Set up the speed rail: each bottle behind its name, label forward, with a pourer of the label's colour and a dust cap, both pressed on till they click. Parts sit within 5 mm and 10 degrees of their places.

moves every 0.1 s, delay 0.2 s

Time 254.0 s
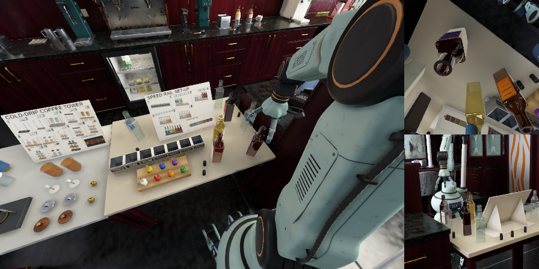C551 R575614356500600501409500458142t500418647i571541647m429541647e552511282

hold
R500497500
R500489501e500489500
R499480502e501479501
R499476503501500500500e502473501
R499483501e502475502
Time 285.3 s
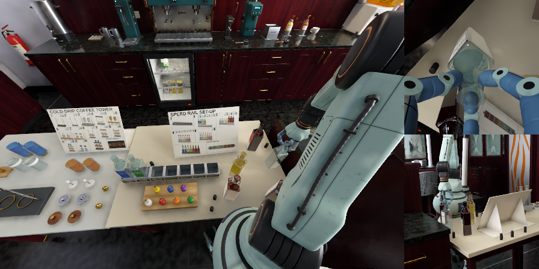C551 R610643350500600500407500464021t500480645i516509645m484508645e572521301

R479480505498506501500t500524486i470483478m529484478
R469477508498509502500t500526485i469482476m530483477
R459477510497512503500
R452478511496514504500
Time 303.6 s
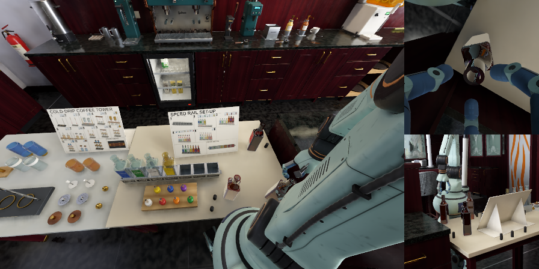C551 R597633302501599486492514599049t500467647i528516646m472516647e554507271

R500520500t500503499i498499499m502499499
R500512500t500509497i489494496m511493495
R500506500t500519491i478487487m523487486
Rt500528485i467481477m533481476
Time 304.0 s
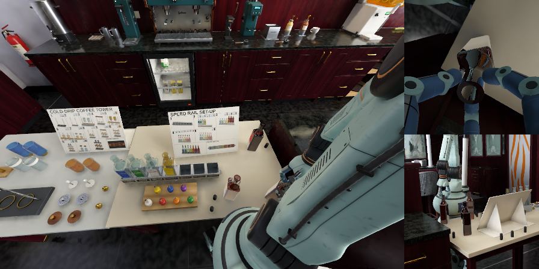C551 R597643302501599486492514599027t500478647i520511646m482511647e559509278

Rt500528484i467481476m532482475
Rm532482476
R499500500
R500498500t500526484
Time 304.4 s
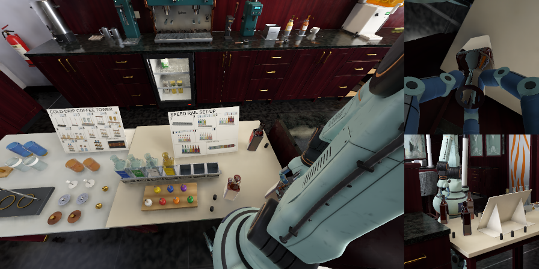C551 R598644302501599486492514599020t500482645i517509645m485508645e560510279

R499495500t500525485i469482477m531483477
R496489502500501501500
R492482504500503502500t500524486i470482478m531484478
R485476509500505503500
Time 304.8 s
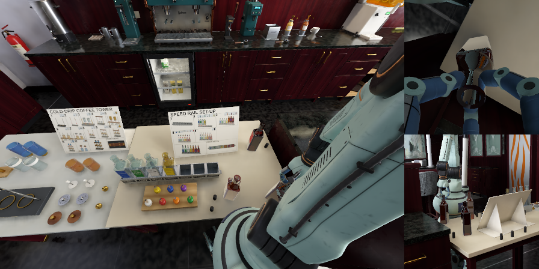C551 R597643302501599486492514599020t500482645i517510645m484508645e560510278

R476473514501507505500t500522487i471482478m530485479
R467469519501510507500i471482479
R461470524502511509500t500522488m529486480
R456475527502512510500
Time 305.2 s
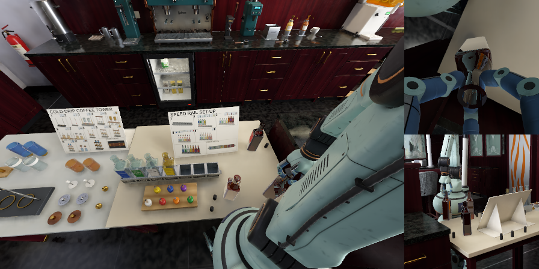C551 R591635306496599487498513599020t500482645i517510646m484508645e553508272

R453480528503513511500
R450485528503513511500
R448487527504513510500t500521488i472483480m529487481
R446489524503513508500
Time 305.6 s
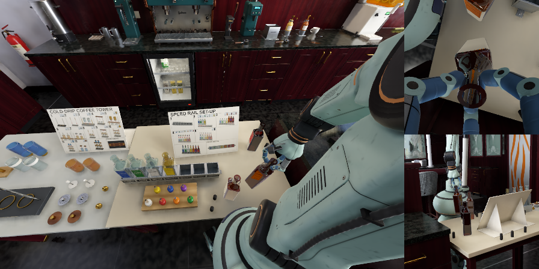C551 R572624317481598492514511598021t500482645i517510646m484508645e548507266

R444489520503513507500
R442490516502513505500t500520489m528488482
R442491512501513503500
R442495508501514502500i472483480
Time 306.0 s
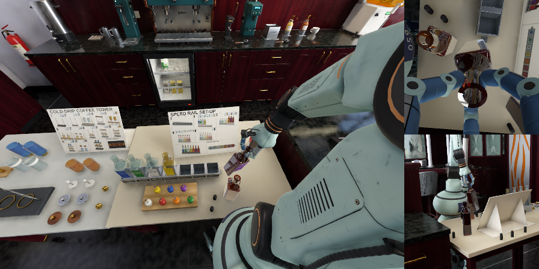C551 R548620327471596500531509595021t500482645i517510646m485508645e546506262

R443500504501515501500
R448505500501514501500m527488483
R454507499501513502500
R465508499501510502500
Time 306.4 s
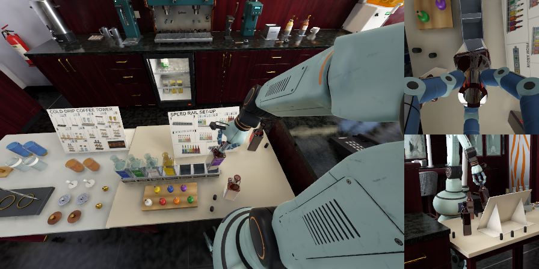C551 R523619331471595507550509586021t500482645i518510646m485509645e548506258

R476508499501507502500
R487506499501504501500
R494503499501502501500
R498500500t500519490m527489484
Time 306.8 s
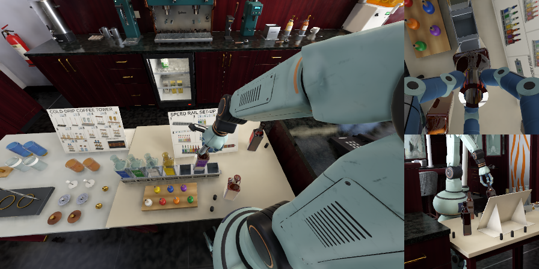C551 R508623330471595511561509579021t500482645i518510646m485509645e548506262

hold
R500498500
hold
hold
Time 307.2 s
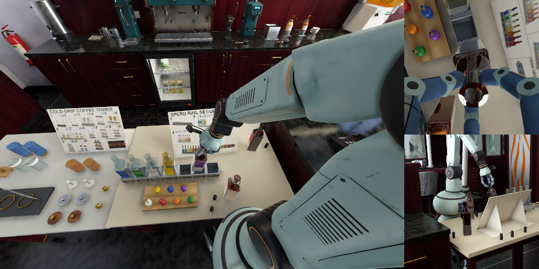C551 R505625330471595513563509577021t500482645i518510646m485509645e547507263

R502499500
R503501500
R503501500t500518490m526490484
R504501499501499501500
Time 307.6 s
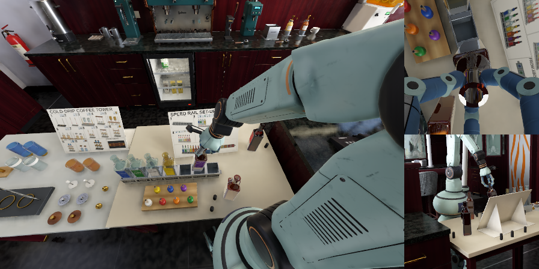C551 R505625330471595513563509577021t500482645i518510646m485509645e547507263

R507501495
R510502492
R511502490
R509503492500500500500t500519490i471484479
